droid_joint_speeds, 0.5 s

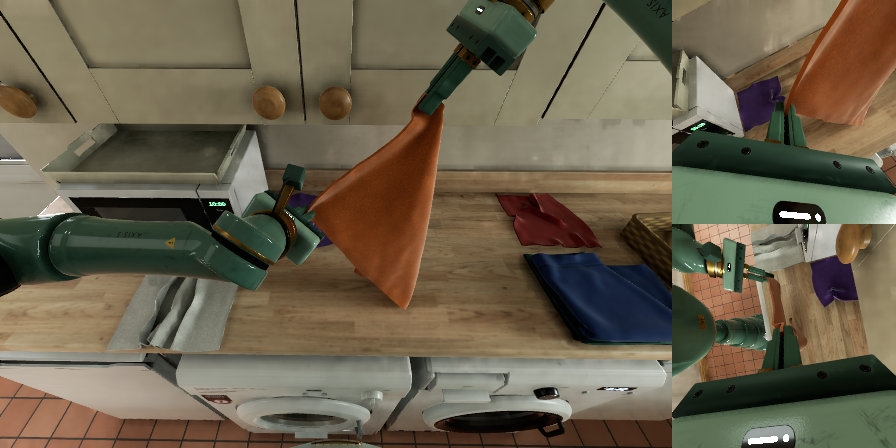R joints 96 34 -64 79 150 -117 2, 493 -129 1443, 0 51 -86, 100 -1 -1, 3. L joints 72 35 -89 129 44 -97 82, 461 55 1256, 82 -24 -52, -49 -77 -41, 3. Torso joints 566. Base. Head 0 46. Camera 97 0 1605, 70 0 -72, 0 -100 0

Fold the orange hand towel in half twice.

[-0.14, 0.16, 0.08, 0.17, -0.08, 0.10, -0.09, 0.99, 0.38, 0.03, 0.09, -0.04, 0.77, -0.15, -0.55, 1.00, 0.000, 0.000, 0.000, 0.000, 0.00, 0.00]
